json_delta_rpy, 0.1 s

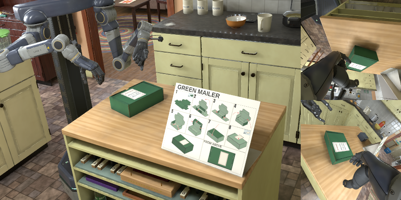R 502 -138 182, 1 1 -100, 68 73 1, 62, tips 15 8 124, 21 86 125, 4 86 125, -12 86 121, -28 88 109. L 466 187 164, 83 -53 -14, 32 25 91, 41, tips 15 -8 124, 15 -85 126, 6 -43 75, -10 -41 66, -21 -39 59. Base. Camera 1991 -818 885, -74 49 -46, 59 80 -9

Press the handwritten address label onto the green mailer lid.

{"right": {"position": {"x": -0.1, "y": -1.7, "z": 0.2}}}
